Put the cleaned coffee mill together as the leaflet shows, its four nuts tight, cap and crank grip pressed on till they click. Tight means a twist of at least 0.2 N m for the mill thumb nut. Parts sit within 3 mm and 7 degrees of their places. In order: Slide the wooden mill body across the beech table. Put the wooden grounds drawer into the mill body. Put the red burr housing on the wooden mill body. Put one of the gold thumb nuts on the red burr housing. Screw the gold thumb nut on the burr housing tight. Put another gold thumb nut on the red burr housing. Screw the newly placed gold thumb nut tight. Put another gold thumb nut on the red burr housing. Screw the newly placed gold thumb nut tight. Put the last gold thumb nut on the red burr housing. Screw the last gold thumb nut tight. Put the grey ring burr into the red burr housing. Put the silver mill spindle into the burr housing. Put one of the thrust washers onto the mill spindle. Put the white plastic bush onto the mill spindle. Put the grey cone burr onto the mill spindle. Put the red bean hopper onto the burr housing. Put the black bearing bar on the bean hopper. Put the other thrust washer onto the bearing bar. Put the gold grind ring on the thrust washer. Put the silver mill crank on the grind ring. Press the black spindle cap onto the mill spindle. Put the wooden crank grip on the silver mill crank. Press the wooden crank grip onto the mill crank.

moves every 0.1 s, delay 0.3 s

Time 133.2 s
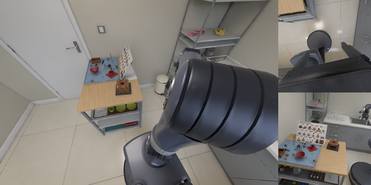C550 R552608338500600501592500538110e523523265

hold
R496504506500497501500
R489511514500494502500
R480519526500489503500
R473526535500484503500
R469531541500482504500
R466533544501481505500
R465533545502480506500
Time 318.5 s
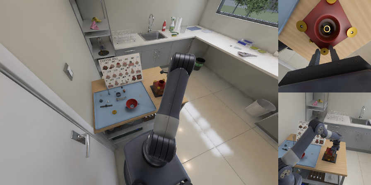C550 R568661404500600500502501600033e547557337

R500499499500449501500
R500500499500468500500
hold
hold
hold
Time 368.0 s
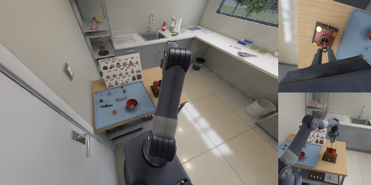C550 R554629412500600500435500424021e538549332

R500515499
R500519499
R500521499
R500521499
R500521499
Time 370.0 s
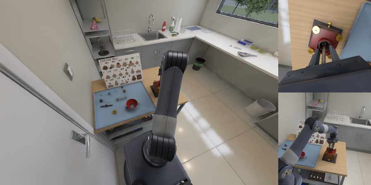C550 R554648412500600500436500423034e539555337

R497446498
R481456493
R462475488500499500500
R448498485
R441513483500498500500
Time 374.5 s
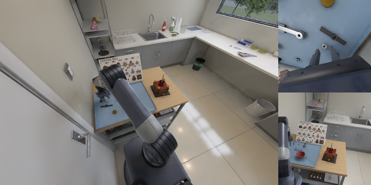C550 R425677373500600500446500416034e471567326

R501505500
hold
hold
R501499499500500500474
hold
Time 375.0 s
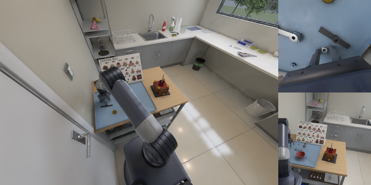C550 R425682373500600500446500416034e470570327

hold
hold
hold
hold
R506487501
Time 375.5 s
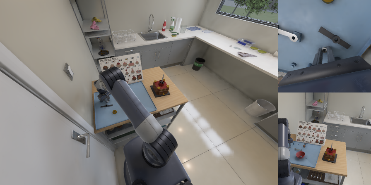C550 R425682373500600500446500416017e470570327

R514475503
R530471508
R546472513
R555473515
R558473516
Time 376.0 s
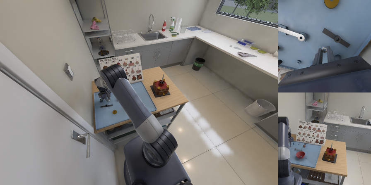C550 R432674375500600500446500416017e476563326

R558474516
R559474516
R559474516
R557474515
R557474515
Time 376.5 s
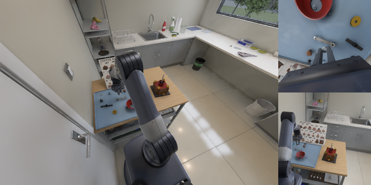C550 R463660384500600500446500416017e494550326

R558474516
R558474516
R557475516
R558474516
R558474515
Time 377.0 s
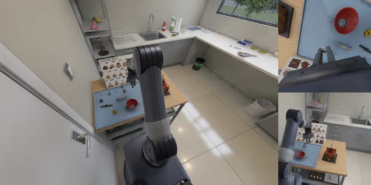C550 R493646393500600500446500416017e511543325

R558474515
R557475515
R558475515
R557477515
R555481515
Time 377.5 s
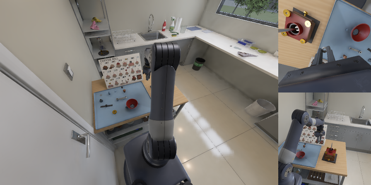C550 R522633402500600500446500416017e522542324

R551486514499500500500
R539494510
R524501505
R511502502
hold
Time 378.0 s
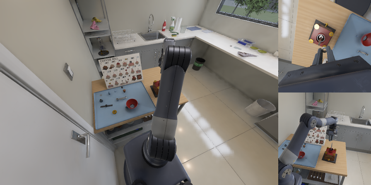C550 R552623410499600499446499416017e537548330

R500499499
hold
hold
hold
R499499499
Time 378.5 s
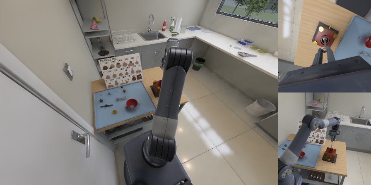C550 R556624411500600499446499416017e538549331

R498499499
hold
hold
hold
hold
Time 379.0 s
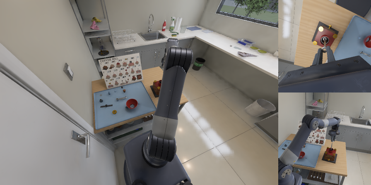C550 R555624411500600499446499416017e538549331

hold
hold
hold
hold
R498507500501500500500
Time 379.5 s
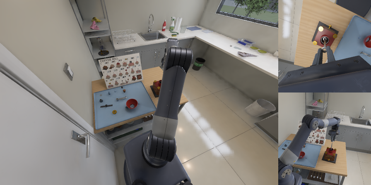C550 R555624411500600499446499416017e538549331

R496514501
R497513501
R499509500
R500509499
R500511499
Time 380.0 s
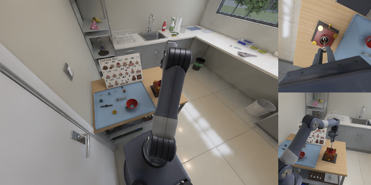C550 R554628412500600500446500416017e538549332

R500516499
R500520499
R500521499
R500521499
R500522499
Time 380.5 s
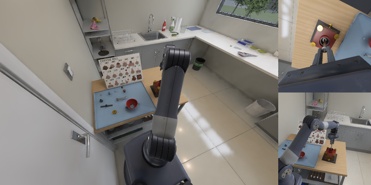C550 R554636412500600500446500416017e538551334

R500522499
R499516499
R499509499
R500504499
hold
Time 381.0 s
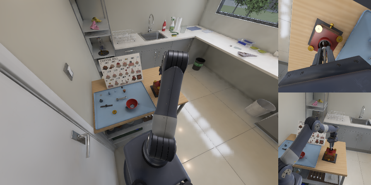C550 R554647412500600500446500416017e539555337

hold
hold
R500499499500500499513
hold
R500499499500500500500
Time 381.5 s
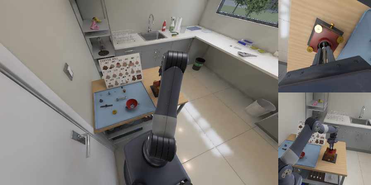C550 R554649412500600500446500416017e539555337

hold
R500492499
R500480499
R500463499
R500448499
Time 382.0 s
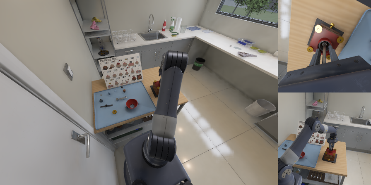C550 R554648412500600500446500416030e539555337

R489449497
R470464492500499500500
R453484488500499500518
R443503485500499500500
R441516485500498500500
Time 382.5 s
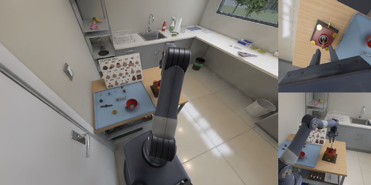C550 R548626410500600500446501416030e535547330

R440519485500498500500
R440519485500498500500
R440520484500498501500
R441520484
R440519485500499501500
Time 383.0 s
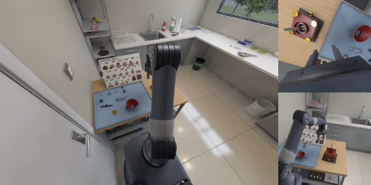C550 R516633402501600500449501414048e521542325

R439520485500498500500
R441520484500498500500
R441519484500498501500
R440520484500498501500
R440520485
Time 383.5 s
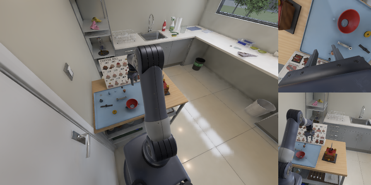C550 R483644394501600500452501412048e506544325

R440520485501498501500
R441519485
R441519484500498501500
R440520484
R442520485500499500500
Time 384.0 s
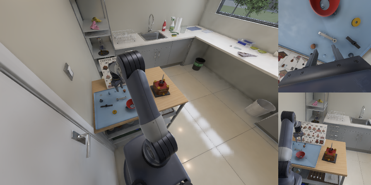C550 R450655386501600501454501411048e489553326

R443519485
R446518485501499501500
R457514488
R469510491
R484505496
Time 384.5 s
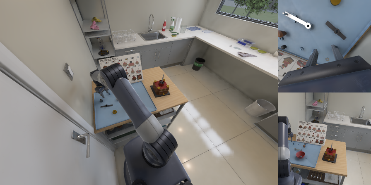C550 R418666377501600501456501410048e470568325

R494501498
hold
R502499500
hold
hold
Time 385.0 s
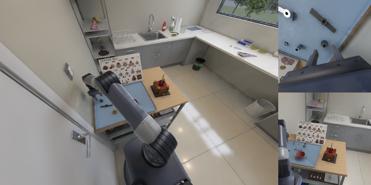C550 R408669375500600501457501410048e465574324

hold
hold
hold
hold
R502509499499499500500
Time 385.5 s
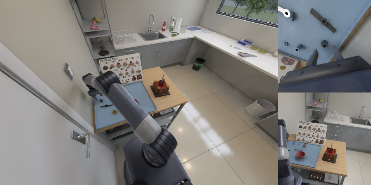C550 R409669375500600501457501410048e465574324

R502520499
R502523500
R501520499
R501515499
R501511499
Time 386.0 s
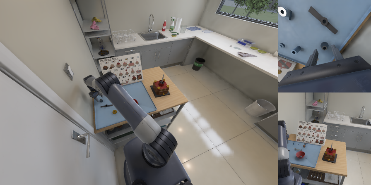C550 R409677375500600500457500410048e463578326

R501506500
hold
hold
R501499499500500500471
hold
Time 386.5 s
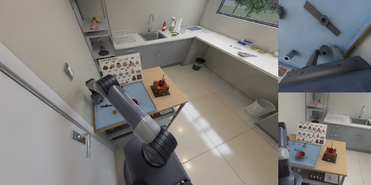C550 R409682375500600500457500410048e462581327

hold
hold
hold
hold
hold
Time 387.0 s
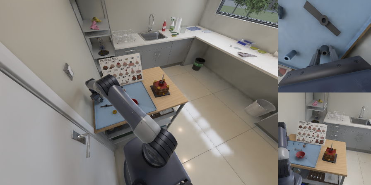C550 R409682375500600500457500410031e462581327

hold
hold
R502498500
hold
R502498500
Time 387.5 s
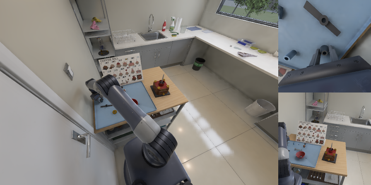C550 R409682375500600500457500410031e462581327

R502499500
hold
hold
R507488501
R516477503
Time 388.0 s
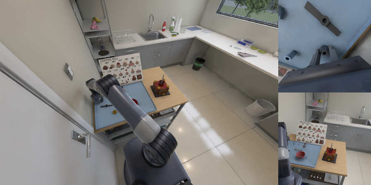C550 R409682375500600500457500410031e463581327

R533471507
R548471511
R557472514
R558475513
R559476513
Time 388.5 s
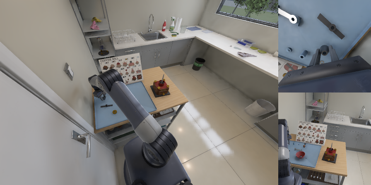C550 R423671378500600500457500410031e472568327

R560476513
R561475514499500500500
R560476513
R561476513
R560475513
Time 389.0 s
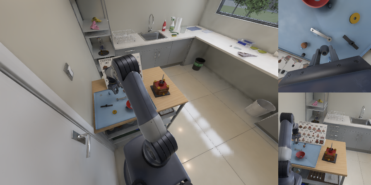C550 R454658386500600500457500410031e490553327

R559476513
R560476514
R560476514
R560475513
R560476513
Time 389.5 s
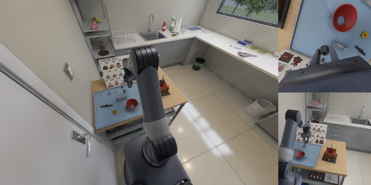C550 R484647393500600499457499409031e505545326

R559476513
R559477513
R559477513
R560476513
R558478512
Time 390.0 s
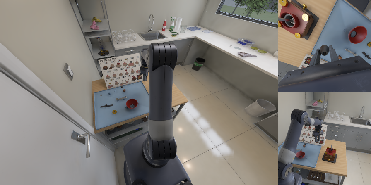C550 R519633402500600500458500409031e523542325

R557484512
R552491511
R540497508
R525501505
R512501502500500499500
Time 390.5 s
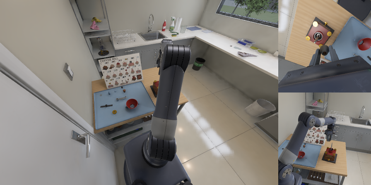C550 R551623409500600500458500409031e536546329

hold
hold
R500499499
hold
hold
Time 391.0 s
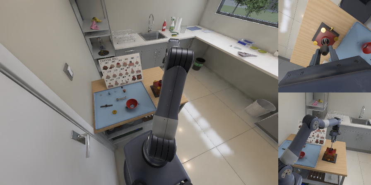C550 R557624411500600499458500409031e539549331

hold
R499499499
hold
hold
hold
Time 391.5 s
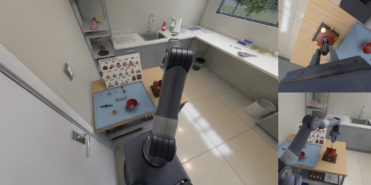C550 R557624411501600500458500409031e539549331

hold
hold
hold
hold
hold
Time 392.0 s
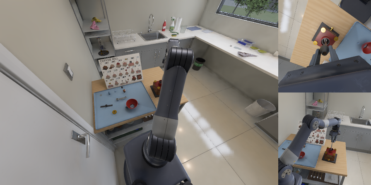C550 R557624411501600500458500409031e539549331

R494506500
R488512502
R491512502
R497509500
R500508499
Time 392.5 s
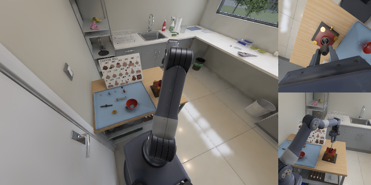C550 R555627411501600500458500409031e538549332

R500509499
R500513499
R500518499
R500521499
R500522499
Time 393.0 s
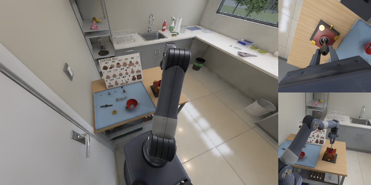C550 R554633412500600499458500409031e538551333

R500522499
R500520499
R500516499
R500511499
R500504499
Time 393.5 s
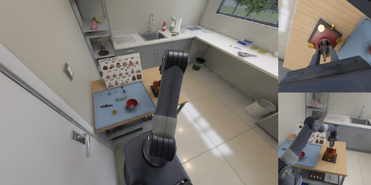C550 R554645412501600499458500409031e539554337

hold
R500499499
hold
R500499499500500500513
hold
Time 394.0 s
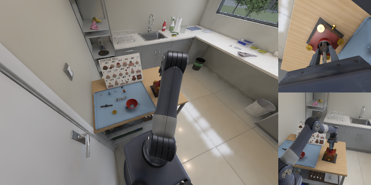C550 R554648412501600500458500409031e539555338

hold
hold
hold
hold
hold
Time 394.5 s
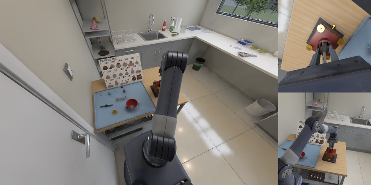C550 R554649412501600499458500409031e539555338

hold
R500497499
R500486499
R500473499
R500457499
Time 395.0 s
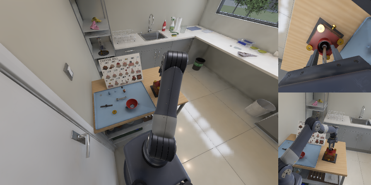C550 R554648412501600499458500409044e539555338

R497448497
R484455488
R470470477500500501540
R459491469500500500540
R453509466500500500540
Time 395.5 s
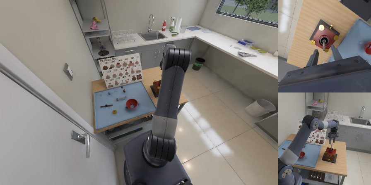C550 R553629411501600500458500409044e537550333

R451521465500500500540
R455527466500500500540
R455530466500500501534
R454530466
R455529467
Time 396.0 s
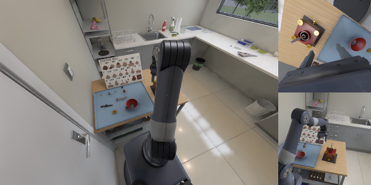C550 R530630394501600500457500409080e528538319

R455530466
R455529467
R454530466
R458528469
R463525472
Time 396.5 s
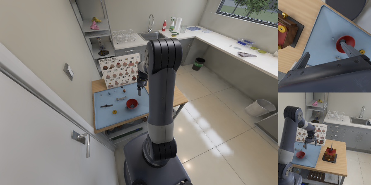C550 R502649373500600500457500410110e515535313

R472519479
R482512486
R492505493
R498501498
hold
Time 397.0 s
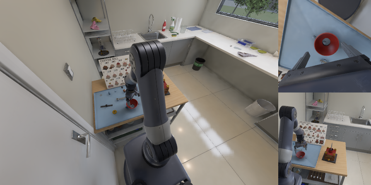C550 R485661360500600500457500410110e506537314

hold
hold
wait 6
R501510500
R501520500500499500500
R502522500
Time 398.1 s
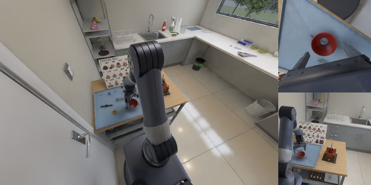C550 R484662360500600500457500410110e505537314

R502520500
R501515500
R500511499
R500506499
hold
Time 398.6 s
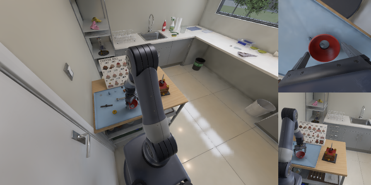C550 R484672360500600500458500409110e502542321

hold
R501499500500500500481
hold
hold
hold
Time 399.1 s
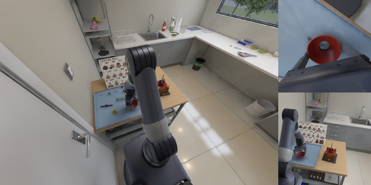C550 R484674360500600500458500409106e502543322

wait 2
R505489501
R510478504500501500500
R522470510500502500500
R533466517500502500500
R541465521500502500500
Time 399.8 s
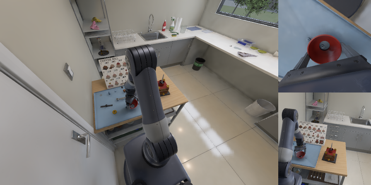C550 R486671361500600500458500409103e504541319

R544467522500503500500
R545468523501503499500
R545469523500503499500
R546468523500503500500
R547468523500503500500
